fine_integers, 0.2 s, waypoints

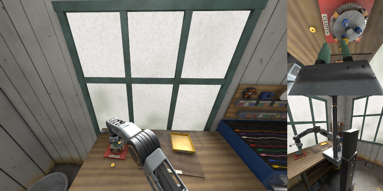R 498 388 129, 1 0 -100, 100 5 1, 33. Base. Camera 31 170 771, 89 3 -46, 4 -100 0
49829,38843,12917,21570,22750,39,3262,0,0,0

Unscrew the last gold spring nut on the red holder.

51947,38428,13004,26555,16770,106,3262,-2,0,2
